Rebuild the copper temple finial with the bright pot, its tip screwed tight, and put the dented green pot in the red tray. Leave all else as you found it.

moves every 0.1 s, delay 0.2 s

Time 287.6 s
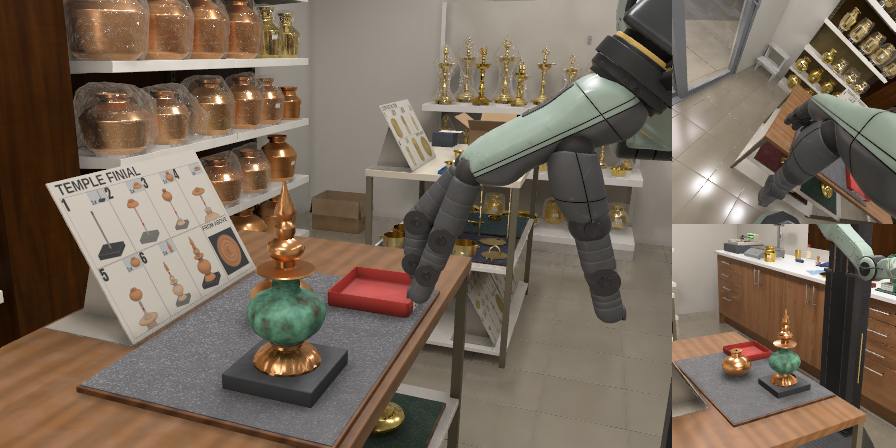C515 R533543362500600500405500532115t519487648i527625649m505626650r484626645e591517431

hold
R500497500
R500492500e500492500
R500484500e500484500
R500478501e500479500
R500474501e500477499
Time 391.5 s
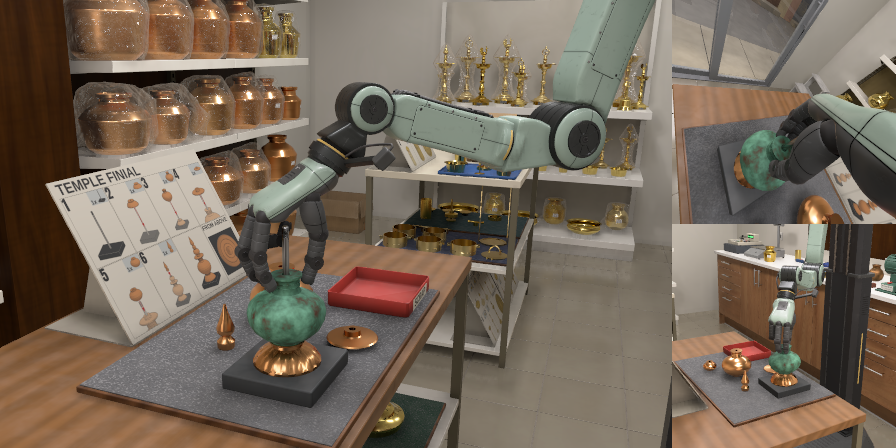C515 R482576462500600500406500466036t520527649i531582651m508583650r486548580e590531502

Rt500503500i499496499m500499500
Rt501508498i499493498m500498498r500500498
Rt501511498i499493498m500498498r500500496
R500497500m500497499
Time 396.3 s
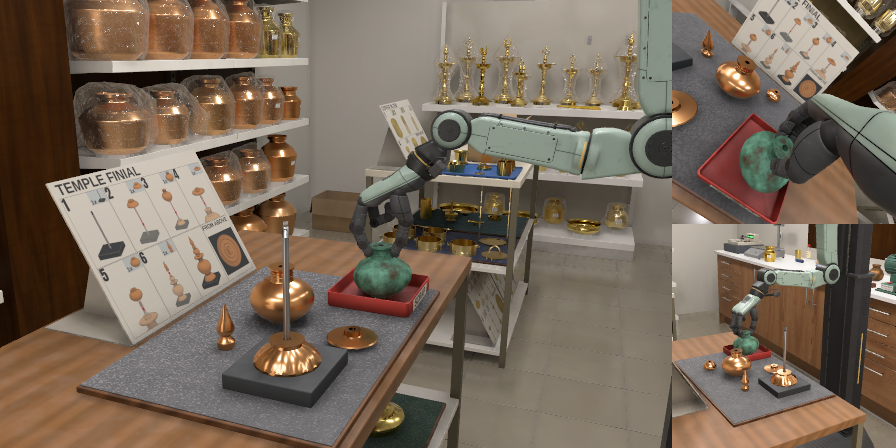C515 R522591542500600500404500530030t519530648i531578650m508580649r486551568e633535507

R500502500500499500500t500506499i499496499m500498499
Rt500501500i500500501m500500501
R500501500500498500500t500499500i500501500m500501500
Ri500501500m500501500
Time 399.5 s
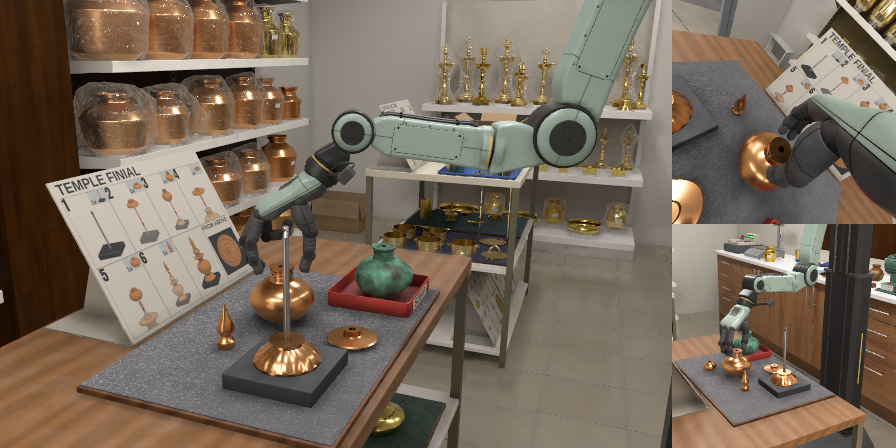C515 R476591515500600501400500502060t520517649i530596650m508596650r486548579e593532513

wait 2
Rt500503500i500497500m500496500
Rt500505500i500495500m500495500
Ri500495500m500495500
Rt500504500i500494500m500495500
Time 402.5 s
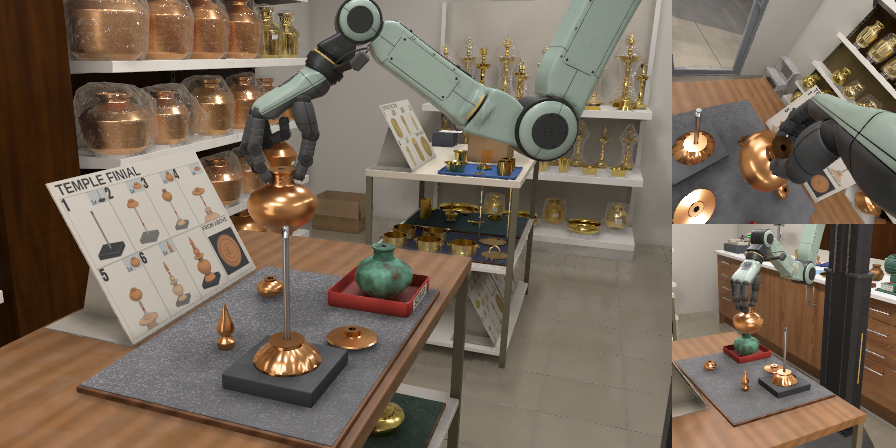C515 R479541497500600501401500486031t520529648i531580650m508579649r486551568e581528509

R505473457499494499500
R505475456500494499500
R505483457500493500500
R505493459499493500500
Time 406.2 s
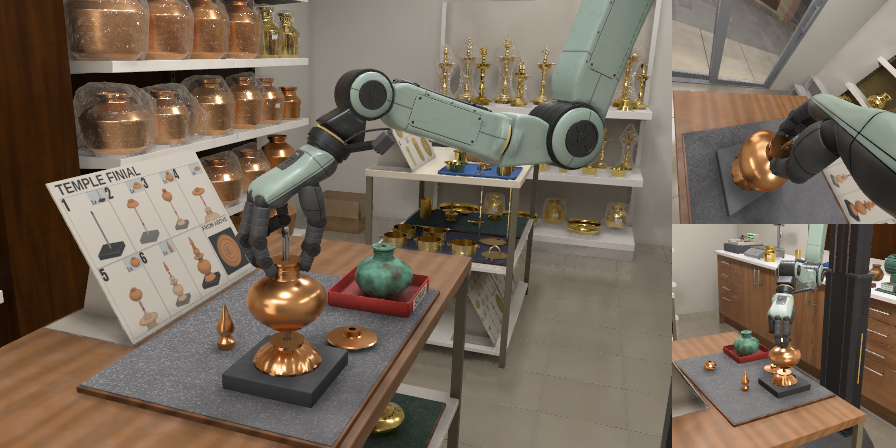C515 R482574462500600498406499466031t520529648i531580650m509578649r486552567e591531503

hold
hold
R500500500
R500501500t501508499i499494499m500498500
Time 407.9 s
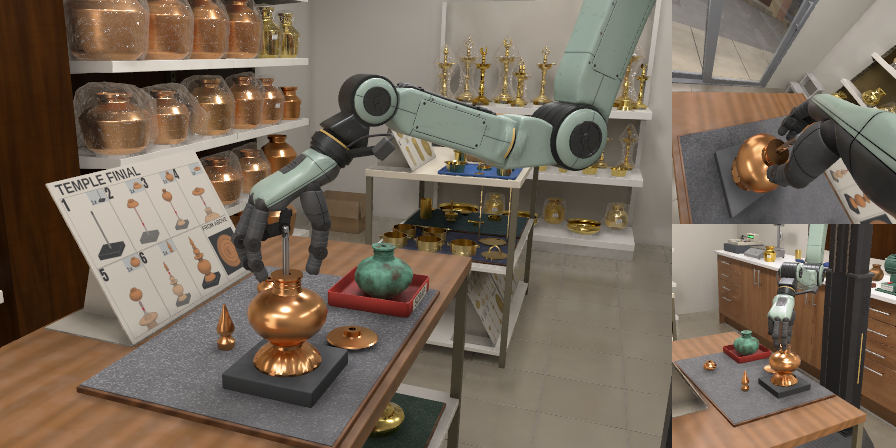C515 R482569463498600498404498470057t520517649i531593650m509593650r486549577e590531502

R507461508500502499500
R516476520501502499500
R526491532501503499500
R532504538501503499500
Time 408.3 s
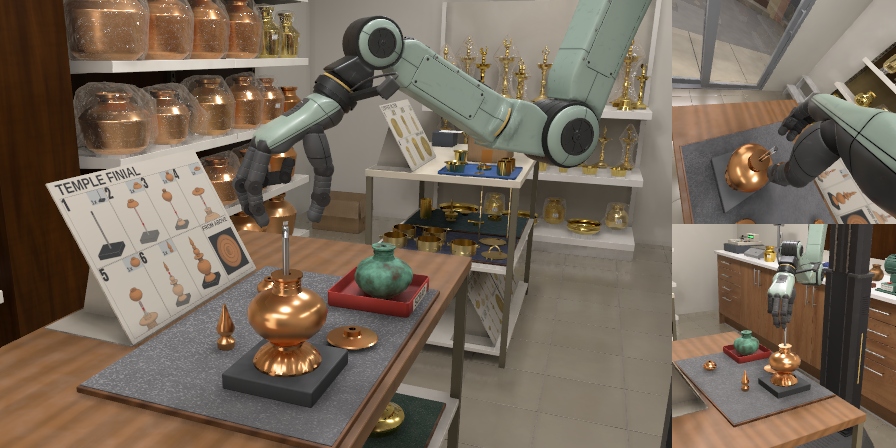C515 R484550465498600498404497472056t520519649i530593650m509594650r486549579e589531503

R533514538501503499500
R530525535501503498500
R526535530501503498500
R519543523501503499500
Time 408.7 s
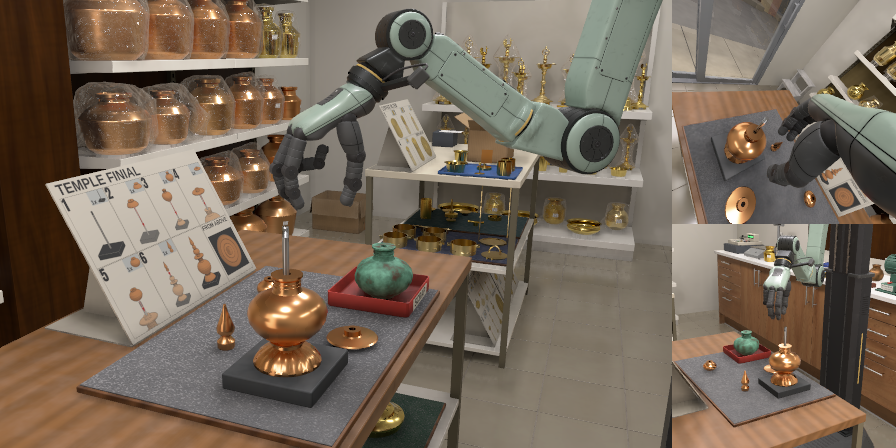C515 R498553481499600499403498477056t520519649i530593650m509594650r486549579e605535509

R514547517
R509550511501502500500
R506552506
R503552503
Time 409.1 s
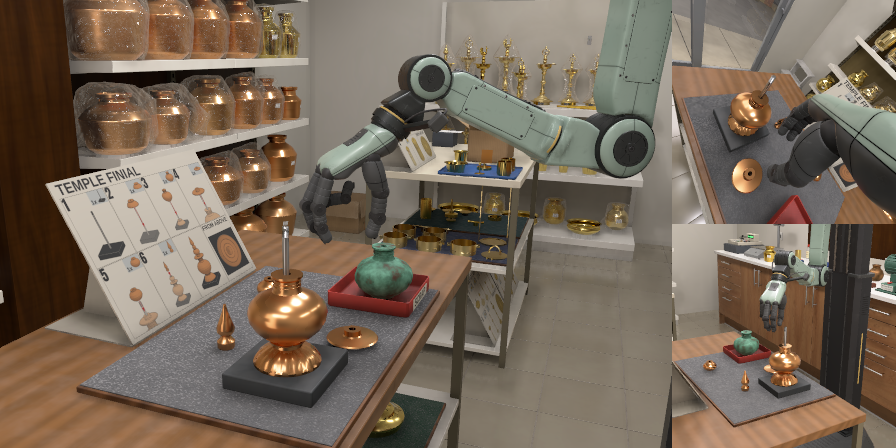C515 R506572491500600500402500480056t520519649i530593650m509594650r486549579e618536511

R501549501500501500500
R500540500
R500528500500501501500
R500514500
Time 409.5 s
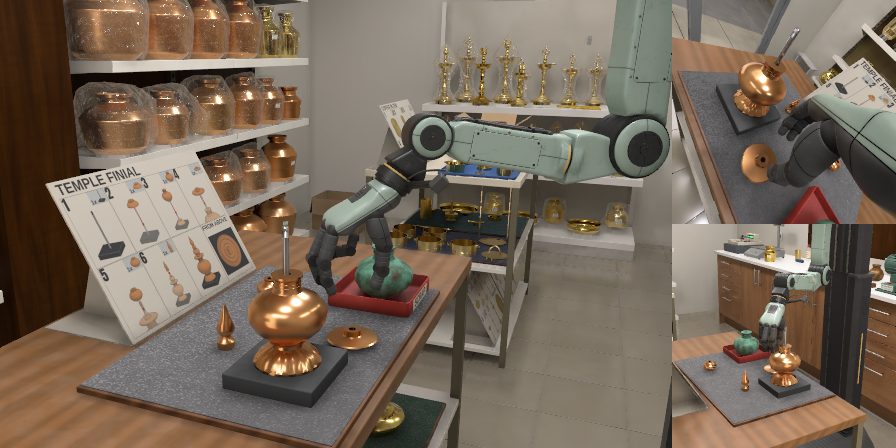C515 R507594492501600500402501482056t520519649i530593650m509594650r486549579e621536512

hold
hold
R501511499t500502500i500498500m500498500
R500522499t500505500i500495500m500495500
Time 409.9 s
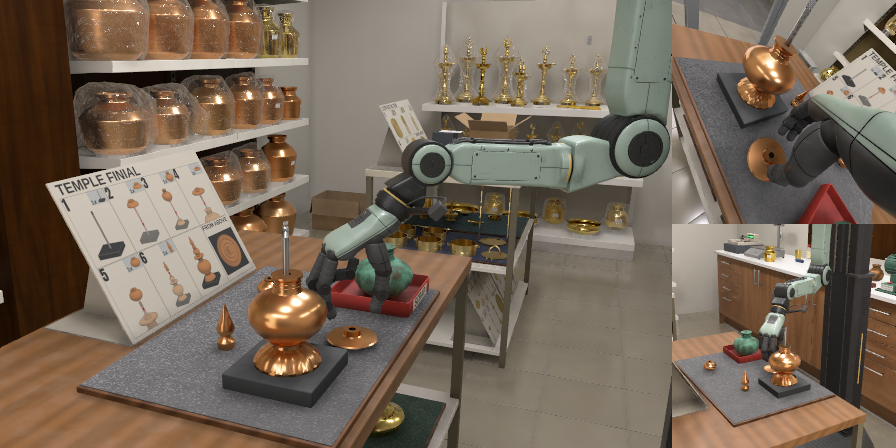C515 R507600492500600500402500483056t520519649i530593650m509594650r486549579e621536512

R500522499i500495500m500495500
R500516500t500501500i500499500m500499500
R500508500t500504499i500498499m500498499r500500499
R500502500t499500500i500499500m500499500r500500501
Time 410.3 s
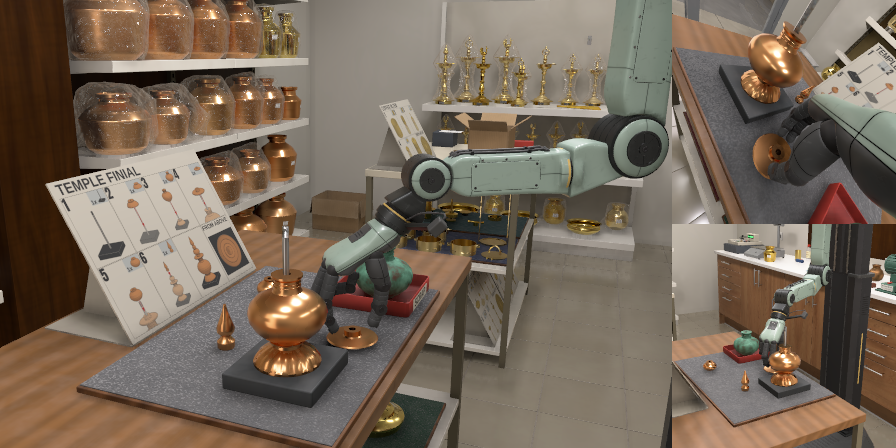C515 R507608492500600500402500483047t520523649i530589650m509589650r486549579e620536512

Rt500501500
Rt500504500i500497500m500498500r500500499
Rt501510499i500495499m499495499r500500496
R500501500t500500501i501500500m499500500r500499500
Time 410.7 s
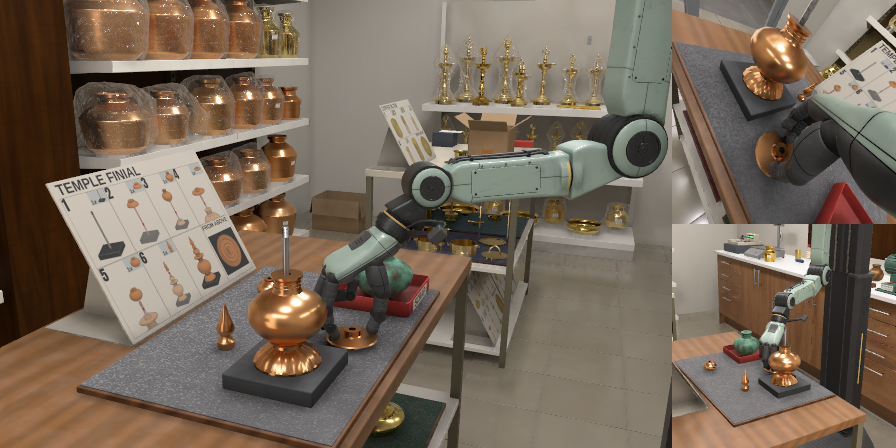C515 R507609492500600500402500483044t520525648i530587650m509588650r486549580e620536512

R500502500t500497500i500502500r500500502
Rt499494501m500503501
Ri500502500
Rt499496500
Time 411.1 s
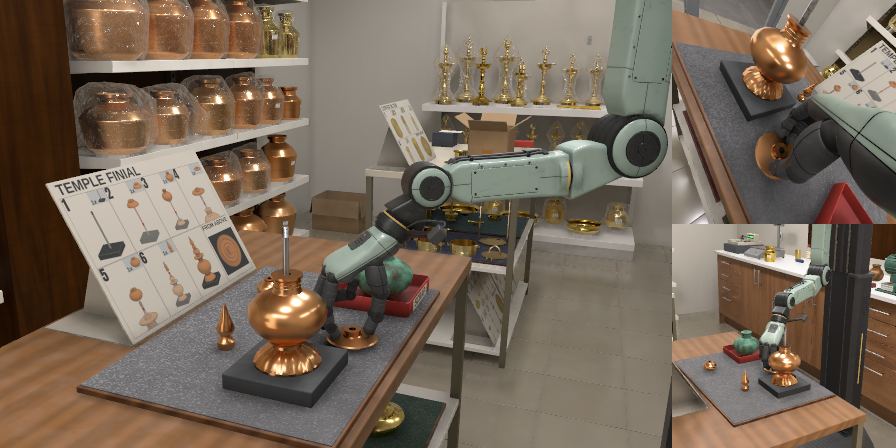C515 R507609491500600500402500483042t520526649i530587650m508587650r486549580e620536512

Rt500496500m501501500
Rt500501500i500499500m501499500
R501501500500499500500t500505500i500496500m500496500
hold
R500501500500499500500t500505500i500496500m500495500
Rt500505500i500496500m500496500
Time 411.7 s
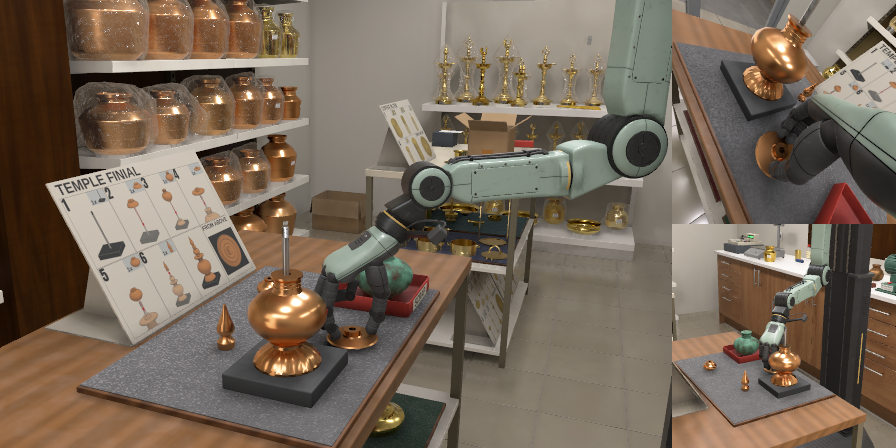C515 R507609492500600500402500482039t519526649i531585650m508584650r486549580e620536512

R500501500t500505500i500496500m500496500
Rt500505500i500496500m500495500
Rt500506500i500496500m500496500
Ri500496500m500496500
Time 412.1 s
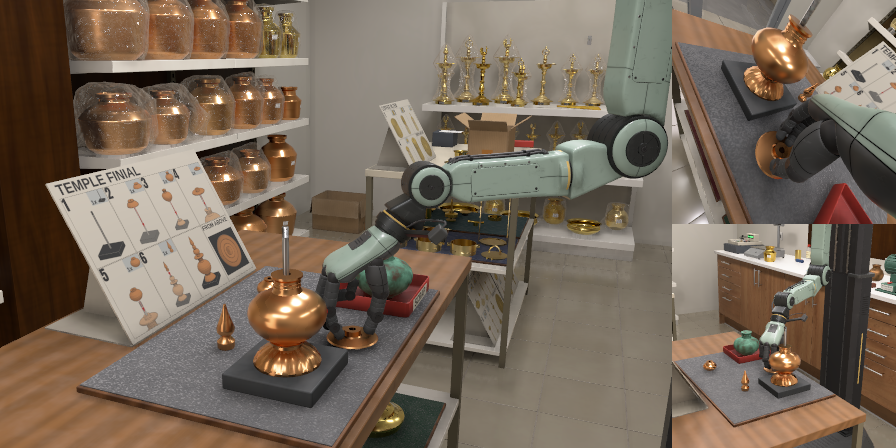C515 R507609492500600500402500481031t519529649i531580650m508579650r486549580e620536512

Rt500507499i500496500m500496500
Rt500507499i500496500m500495500
Ri500496500m500501500
Rt500501500i500496500
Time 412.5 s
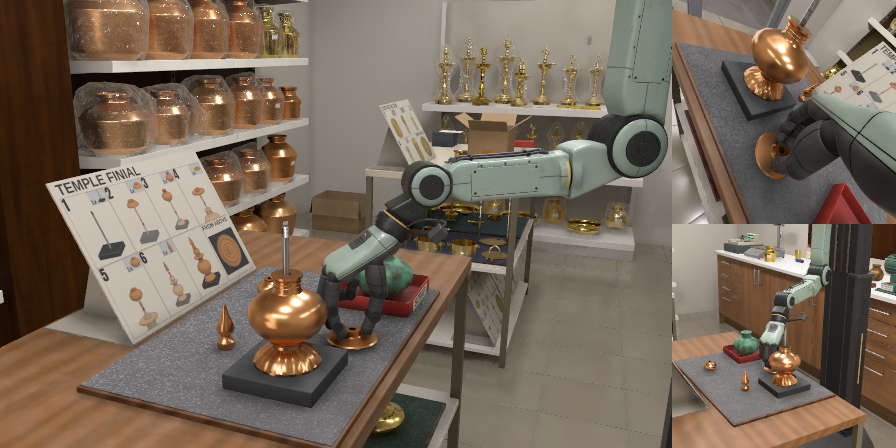C515 R507608492500600500402500481022t519534649i531575650m508575650r486549580e620536512

Ri500498500
R500500500t500506498m500496499r500500499
R501490500t501511497i499497498m500493498r500500496
R500476500t501512497i499495498
R500461500500499500500t501510498r500500496
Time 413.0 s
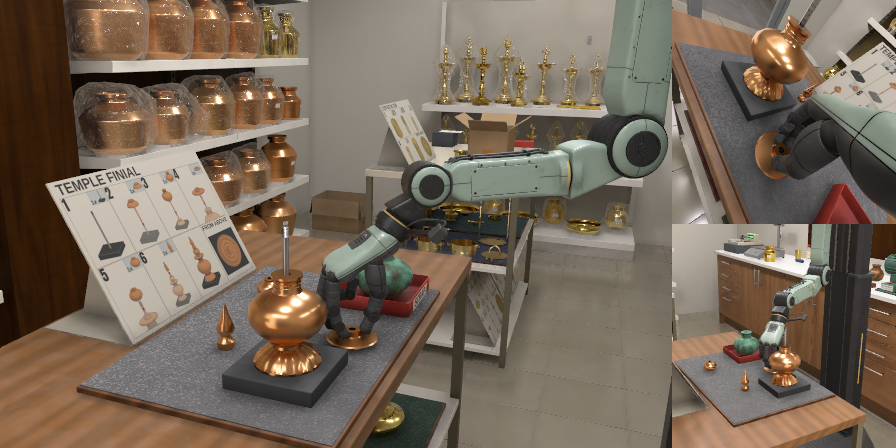C515 R507607492500600500402500481020t519536648i531574650m508575650r486549579e621536512

R500452500r500500497
R499448500500499500500t501511497r500500497
R498447499t501513497i499494498m499494498r500500497
R497448497500499499500r500501497
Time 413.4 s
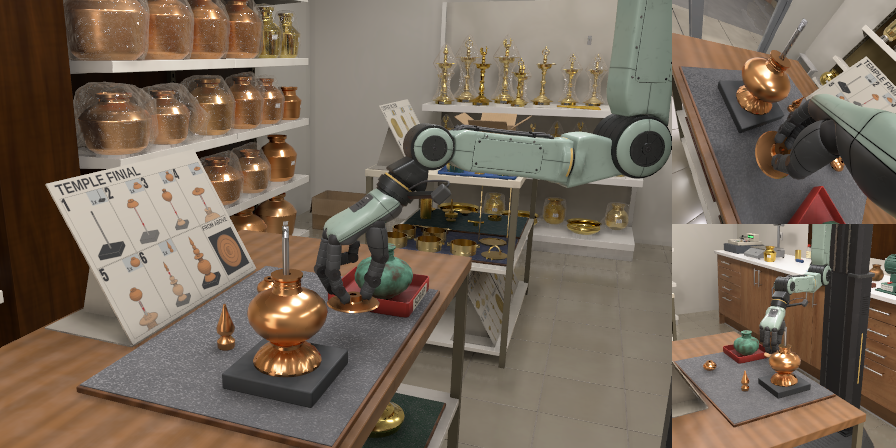C515 R507590492499600500402499480019t519536649i531573650m508575650r486549574e622536512

R496448495500498499500t501512497r500501497
R493448492500498499500
R490450488500498499500r500501497
R485454482500497499500
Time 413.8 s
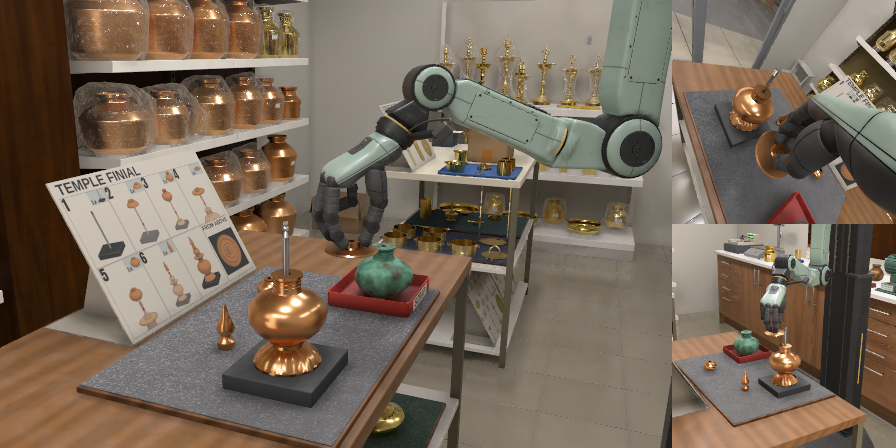C515 R506564490499600500402499478018t519536649i531573650m507574650r486550570e615536511

R479459476500496500500
R473470469500496500500r500501499
R470481464500496499500
R468490462500496499500
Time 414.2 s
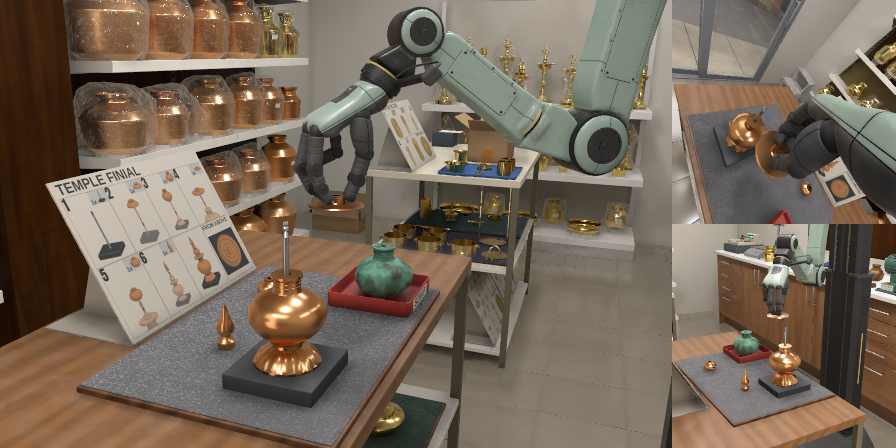C515 R497547479500600500404500473018t519536649i531573650m507574650r486551568e598533507

R469497463500496500500
R477506471499496501500
R485512482499497501500
R493509492
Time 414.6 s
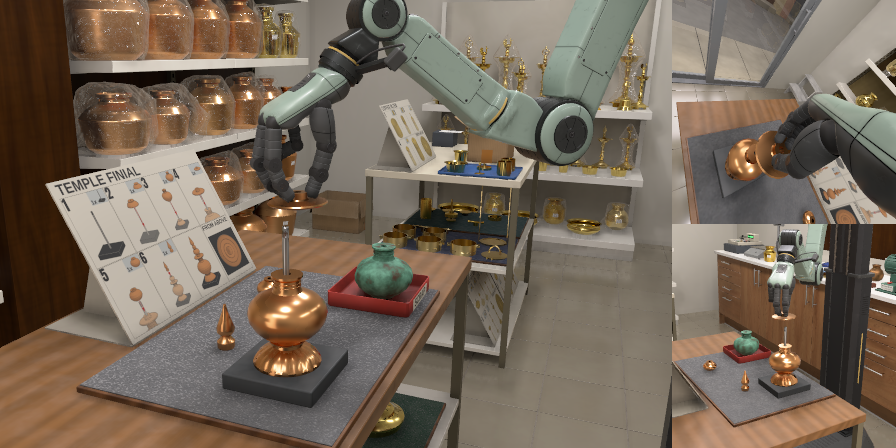C515 R484546464501600501406501467018t519536649i531573650m507574650r486552567e583528500

hold
R501500501
hold
hold
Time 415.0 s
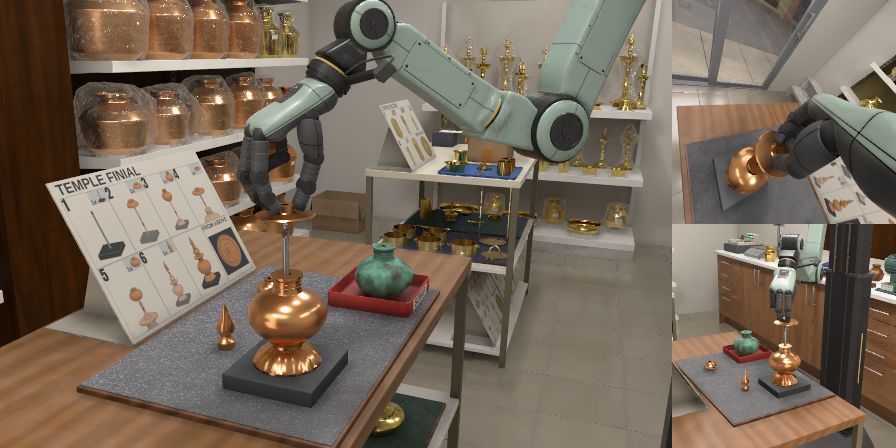C515 R482549462501600500406501466018t519536649i531573650m507574650r486552567e583528500

R500502501
R501503502
R501503502
R500503501
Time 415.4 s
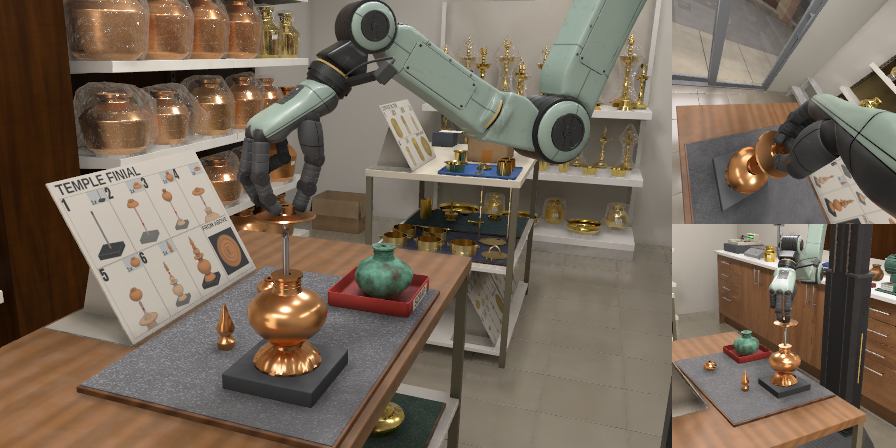C515 R483549462500600500406500466018t519536649i531573650m507574650r486552567e583528500

R500504500
R500504500
R500503500
R501503500
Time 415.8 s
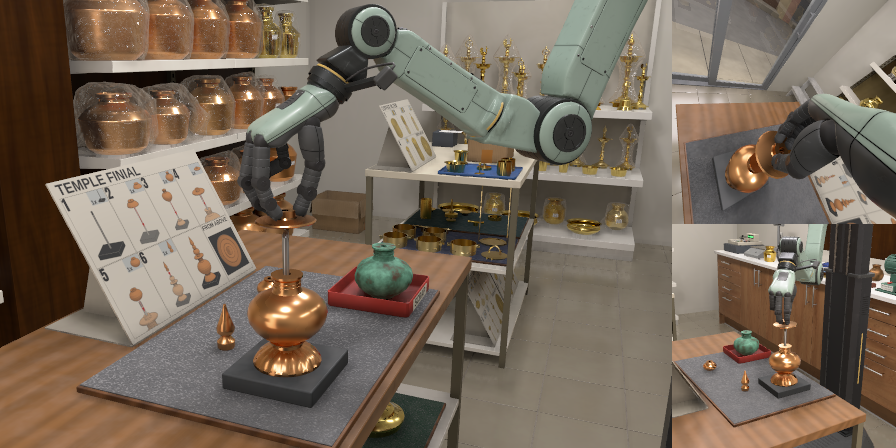C515 R482551462500600500406500466018t519536649i531573650m507574650r486552567e584529500

hold
hold
hold
R500511500
